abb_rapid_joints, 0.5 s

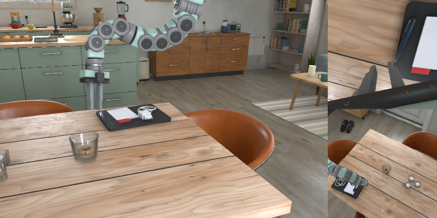R joints 63 5 7 25 34 -35 70, 380 -387 83, 32 7 -94, -79 57 -23, 28. Torso joints 426. Base. Camera 1442 75 471, -93 -16 -33, -17 99 1
MoveAbsJ [63.3,4.8,7.1,24.6,34.3,-35.4,69.7], vmax, fine, tool0;
g_MoveTo 27.7;
Set_torso [426.0];
Set_base [0.0,0.0,0.0];

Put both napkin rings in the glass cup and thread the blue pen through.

MoveAbsJ [68.3,6.0,14.8,21.2,54.1,-35.4,84.9], vmax, fine, tool0;
Set_base [0.1,0.0,0.0];
